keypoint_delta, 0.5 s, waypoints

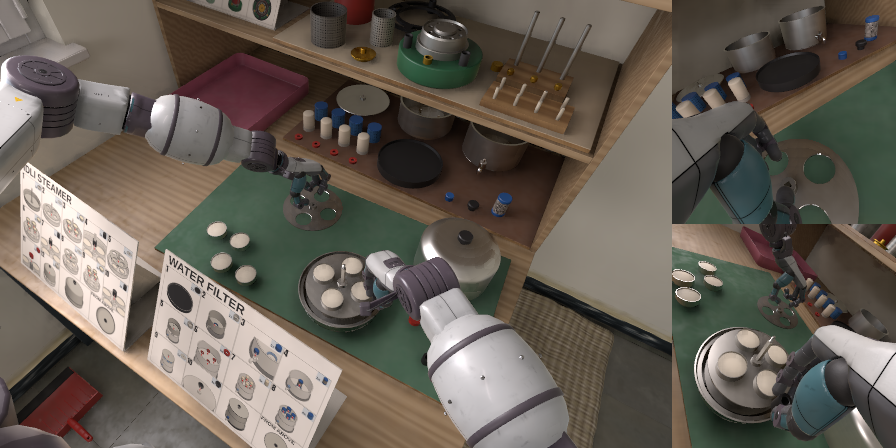R 118 781 438, -1 100 0, -21 0 98, 12, tips 22 41 153, 33 72 154, 9 74 154. L -37 879 812, 18 97 -16, -66 0 -75, 23, tips 24 -28 133, 25 -87 135, 8 -54 93. Base. Camera 926, 3 77 63, 100 -3 0

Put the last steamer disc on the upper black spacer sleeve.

R432455566498501512503501489t501510497i500496498m500495498 L500500500503500503497500496t500500500i500500499m500500500 B500500500
